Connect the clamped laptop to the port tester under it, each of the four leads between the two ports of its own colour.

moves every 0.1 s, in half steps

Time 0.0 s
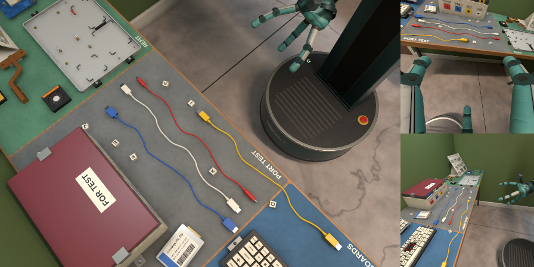C570 R543676370430558458464522591148t500416653i573542653m427542653e635619398

Rt500501500i499499500m501499500
Rt500508501i490494501m510494501
Rt500528506i473485506m527485506
Rt500546506i469482505m531482505
Rt500547501i469482501m531482501
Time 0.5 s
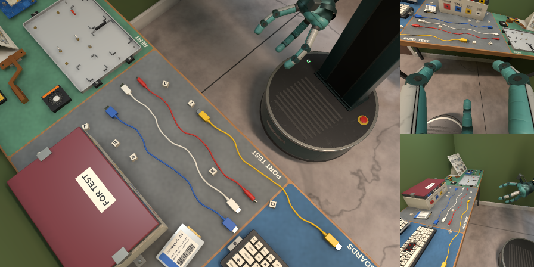C570 R543676370430558458464522591114t500434657i556533656m444533656e635619398

Rt500550490i476486497m524486497
Rt500549477i483490495m517490495
Rt500544468i490494496m510494496
Rt500535463
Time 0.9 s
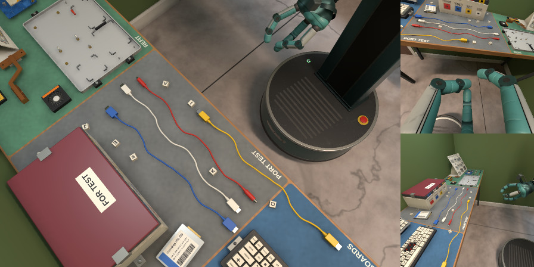C570 R543676370430558458464522591028t500507637i526515653m474515653e635619398

Rt500523471
hold
Rt500504492
Rt500500496
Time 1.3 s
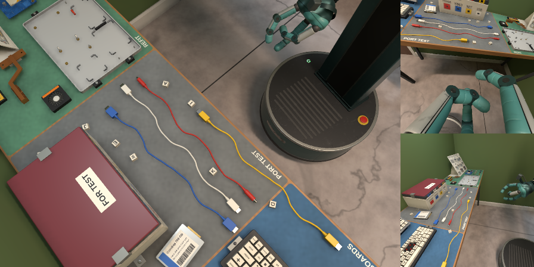C570 R543676370430558458464522591040t500530608i524514652m476514652e635619398

hold
R501500496508500497500t500499498
R501500490519500490500
R503502484534500485500
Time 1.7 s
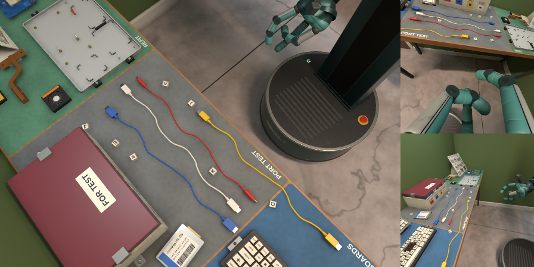C570 R543677369433565464465515592040t500529605i524514652m476514652e637618399

R504502477549498479500
R504500474557494480500
R502500473557490483500t500501501
R504504474557486486500
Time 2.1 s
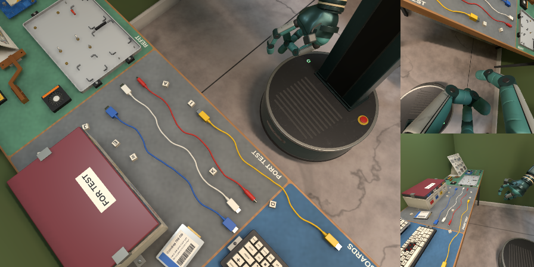C570 R544678364444583491459482590040t500529606i524514652m476514652e632619407

R504506474557482488500
R505506475556478493500
R508506478551474496500
R508506478547470501500
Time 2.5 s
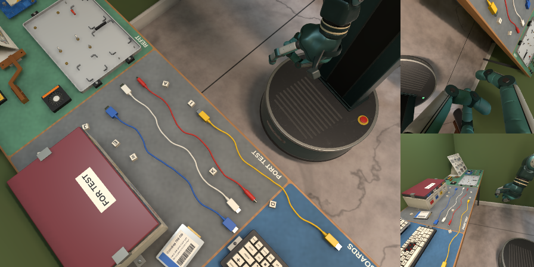C570 R546679360447584513446455571040t500530606i524514652m476514652e619621405

R510506479543468502500
R510506479539464504500
R508506481533460507500
R508506481526456509500
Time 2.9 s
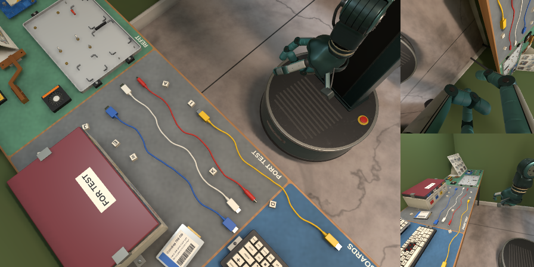C570 R547680355437575521433435535040t500530606i524514652m476514652e614621400

R510506482521454510500
R510506485517456511500
R508506488511458512500
R505506491505466510500
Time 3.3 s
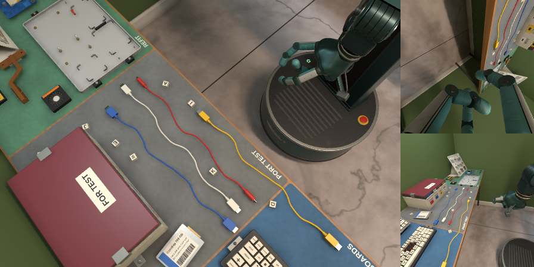C570 R549681351427568507432427506040t500530606i524514652m476514652e616621402

R504504493500476506500
R501500496499486504500
R501500498
hold
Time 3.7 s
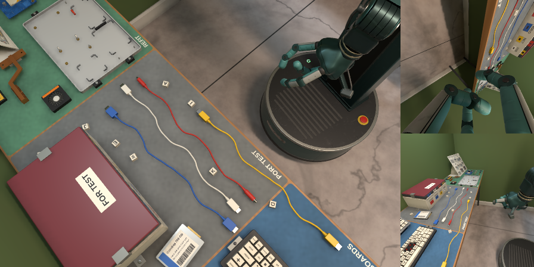C570 R549681351425566500434425500040t500530606i524514652m476514652e617621405

hold
hold
B503500500
B511500499
B521500498
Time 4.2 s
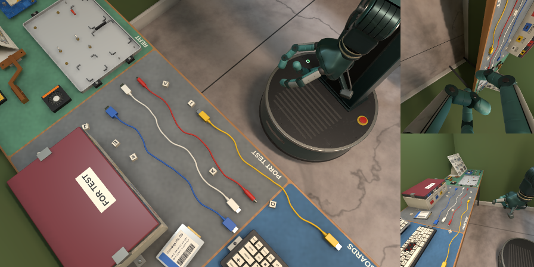C570 R548681350425566500434425500040t500530606i524514652m476514652e616621404

B532500497
B542500496
B551500495
B557500494
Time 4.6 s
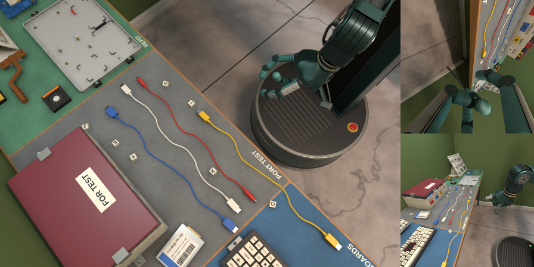C570 R533681341425566501434425501040t500530606i524514652m476514652e602621395

B563500494
B566499494
B568499494
B568500495
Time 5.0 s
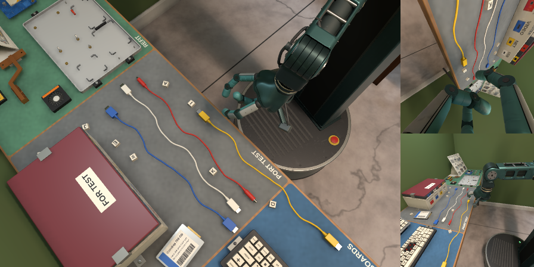C570 R512681330425566502434425502040t500530606i524514652m476514652e578621380

B567500496
B563500494
B558499494
B551500495
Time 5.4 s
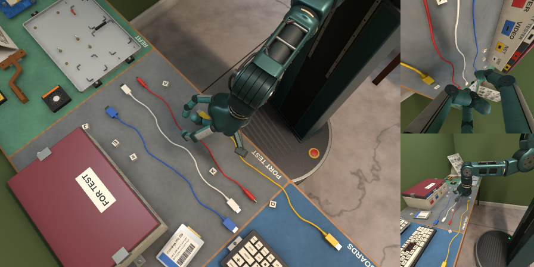C570 R484682315425566504434425503040t500530606i524514652m476514652e555621367

B543500497
B534500498
B523500497
B512500498
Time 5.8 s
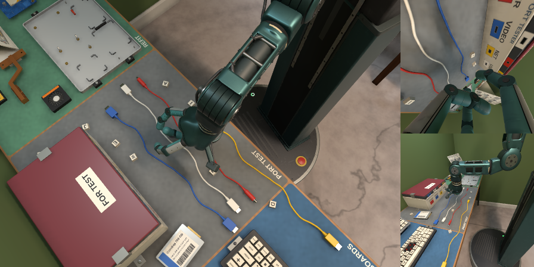C570 R471682309425566504434425503040t500530606i524514652m476514652e541621359

hold
hold
hold
hold
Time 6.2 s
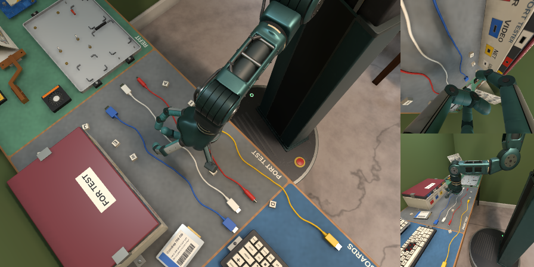C570 R470681309425566505434425504040t500530606i524514652m476514652e541621359

hold
hold
hold
hold
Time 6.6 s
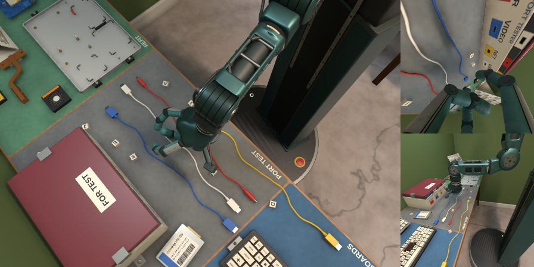C570 R469681308425566505434425504040t500530606i524514652m476514652e541621359

hold
hold
R483506509500510500500
R461512521500520497500
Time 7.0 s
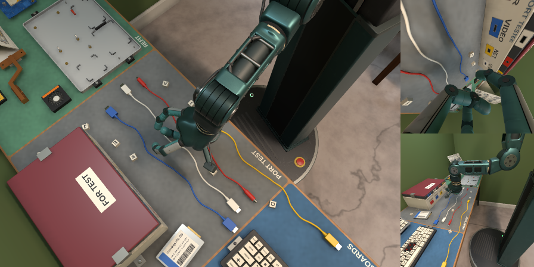C570 R469682309425566506434425505040t500530606i524514652m476514652e540621358

R436516534500534497500
R418518545500546497500
R407520552500552497500
R403520554498552496500
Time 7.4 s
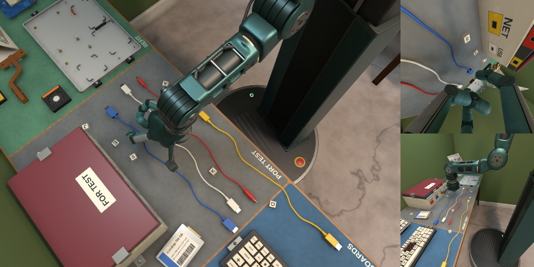C570 R452686319432568528437426526040t500530606i524514652m476514652e530620349

R411520550498548496500
R424522543500540497500
R451522528498528499500
R473518515498516499500
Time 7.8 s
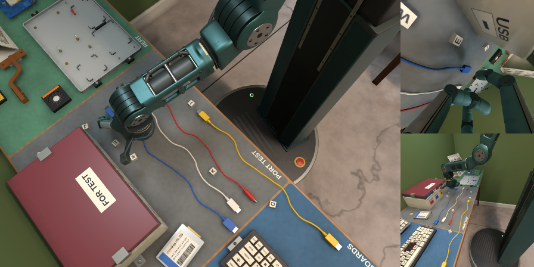C570 R437690328444569546446428544040t500530606i524514652m476514652e513616341

R491512506
R499504502
hold
hold
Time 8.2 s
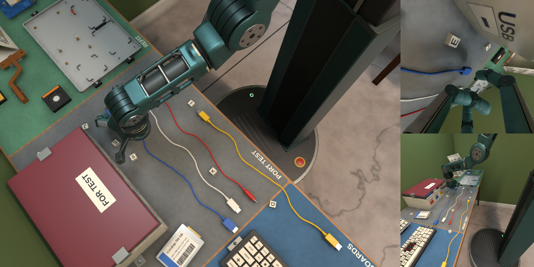C570 R436692329446570547447428546040t500530606i524514652m476514652e511615340

R491514506500502500500
R483526509500506500500
R486532509
R494534505
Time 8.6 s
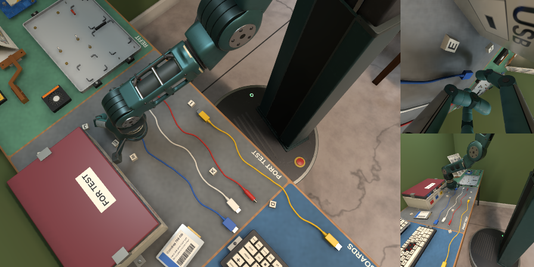C570 R433697331447570549449428547040t500530606i524514652m476514652e506612339

R499528502
R500516500499500502500
R501508498
hold
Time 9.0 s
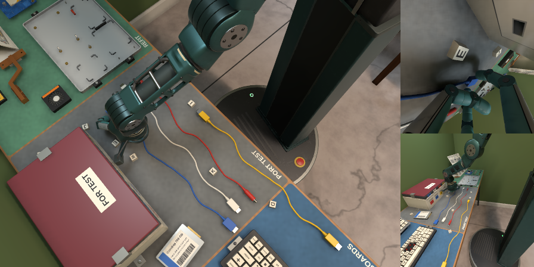C570 R433701331447569549449428547040t500530606i524514652m476514652e503611337

R498500499500500500500
hold
hold
Ri492495500m508495500
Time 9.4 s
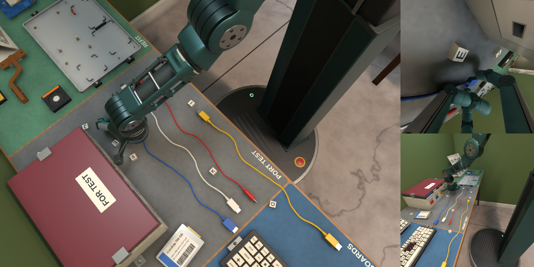C570 R433701331447569549449428547040t500530606i524514652m476514652e503611337

Ri479488493m521488493
Ri478487491m522487491
Ri477487487m523487487
Ri475486483m525486483
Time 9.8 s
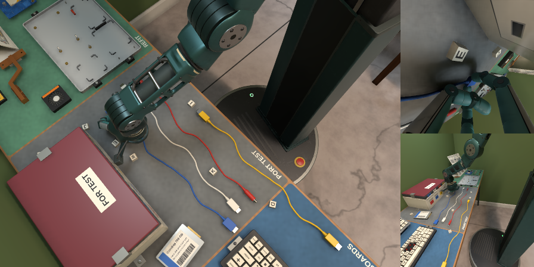C570 R433701331447569549449428547028t500530606i516509652m484509652e502611337

hold
hold
hold
hold
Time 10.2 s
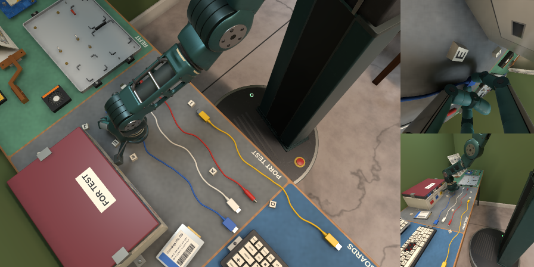C570 R433701331447569549449428547027t500530606i515509651m484509651e503611337

hold
R504476498500492500500
R512452494500480500500
R529442485500464500500
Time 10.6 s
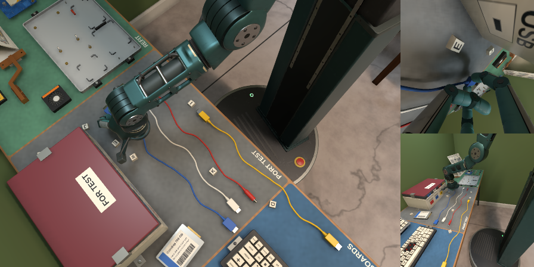C570 R434695330442570543444428542027t500530606i515509651m484509651e509614340

R545444474500450500500
R561460463502440501500
R567478455502434501500
R569494449500432500500
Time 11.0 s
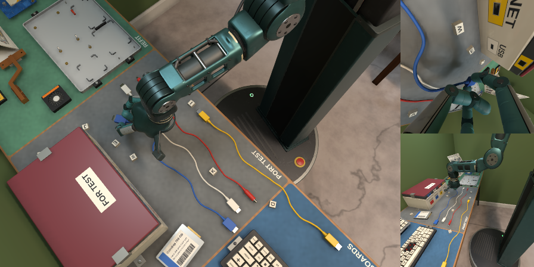C570 R445687322430569518433428518027t500530606i515509651m484509651e528620349

R567502445500432500500
R564506443500432500500
R560506440500432500500
R554508436500432500500
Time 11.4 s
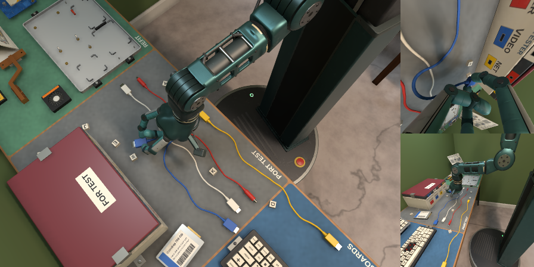C570 R459688309430570483432428483027t500530606i515509651m484509651e538621356

R543510430500434500500
R521512426500442500500
R499514426500454500500
R484514442498472499500
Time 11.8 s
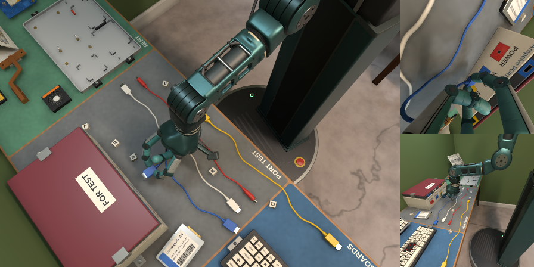C570 R464691291444569454447428455027t500530606i515509651m484509651e535621353

R479512461
R485506481500498500500
hold
hold
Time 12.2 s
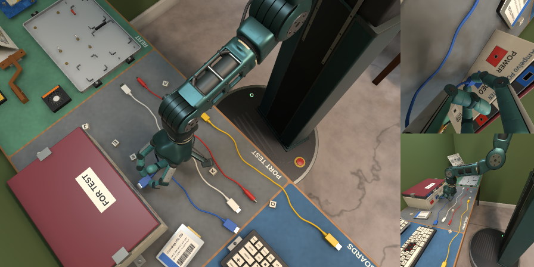C570 R462692287446569453448428454027t500530606i515509651m484509651e531620349

hold
hold
hold
hold
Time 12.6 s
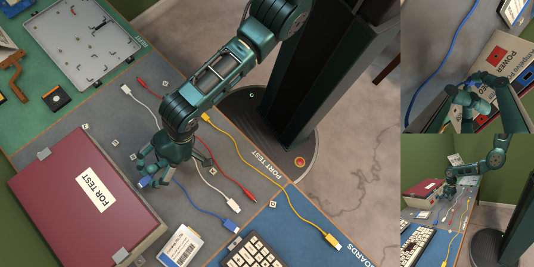C570 R462692287446569453448428454027t500530606i515509651m484509651e531620349

hold
R494500495499500502500
R490500490498500503500
R488500489
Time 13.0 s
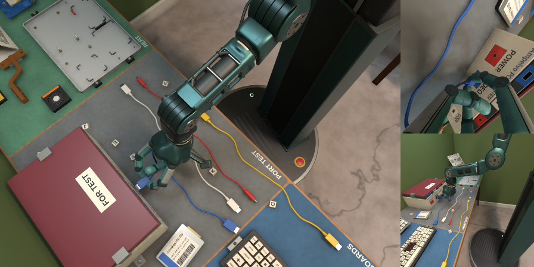C570 R460692286445568452449427455027t500530606i515509651m484509651e530620348

R490500493
R492500497
R491498498
R490498500
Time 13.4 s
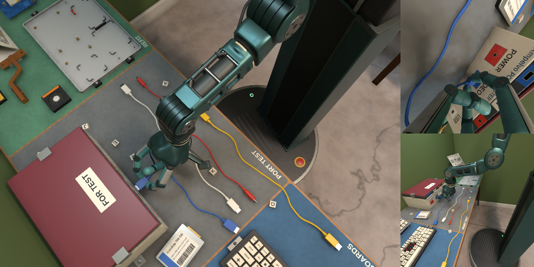C570 R460692286445568452449427455027t500530606i515509651m484509651e529620348

R488500499
R490500493
R491500488
R490500487
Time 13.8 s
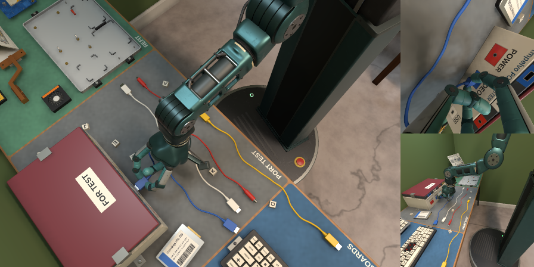C570 R459692286445568452449427455027t500530606i515509651m484509651e529620347

R487500485
hold
hold
hold
hold
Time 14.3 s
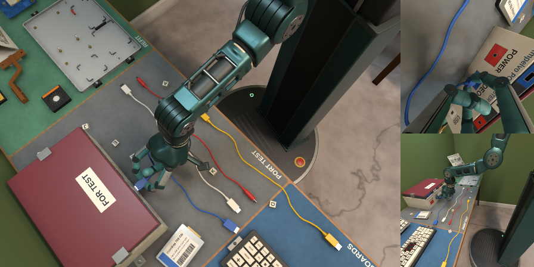C570 R459693285445569452448427455027t500530606i515508650m484509651e528620347

R482498484
R477498480
R476498479
R474498475
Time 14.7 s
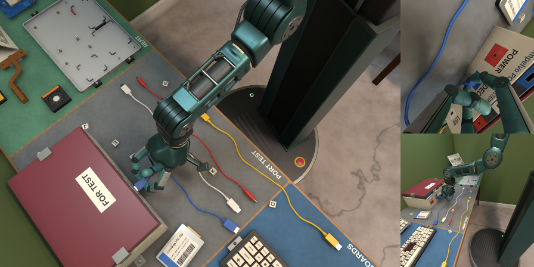C570 R459693285445569452448428455027t500530606i514508650m484509651e527620346

R474498475
R481502483
hold
hold
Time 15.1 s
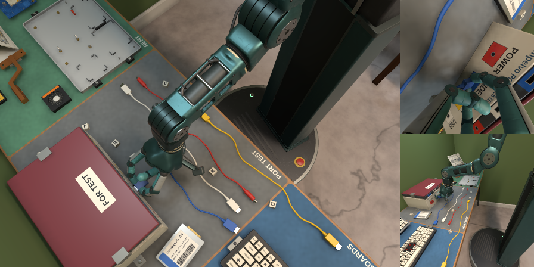C570 R456693283445569452448427455027t500530606i514508650m484509651e525619344

hold
hold
hold
R495498496
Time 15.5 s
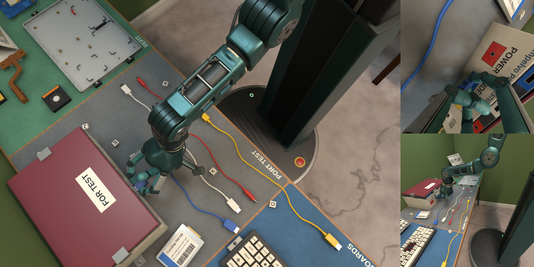C570 R456693283445569452448427455027t500530606i514508650m484509651e525619344

R500498500
R503498502
R505498504
hold
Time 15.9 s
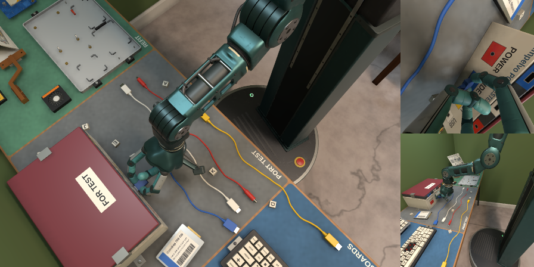C570 R456692283445568452449427455027t500530606i514508650m483510651e526619345

hold
hold
Ri511506499m492504500
Ri513507497m488507499
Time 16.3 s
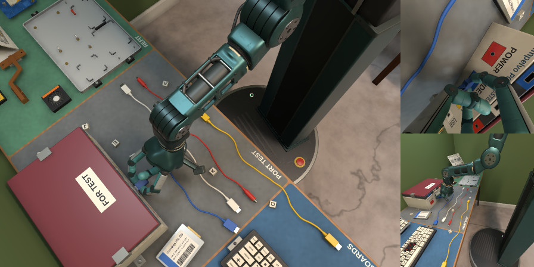C570 R457692283445568452449427455027t500530606i515508650m483510651e526619345

Ri512507497m485509499
R502500501i509505500m491505500
Ri500500503m501499501
Ri496498504m506496502
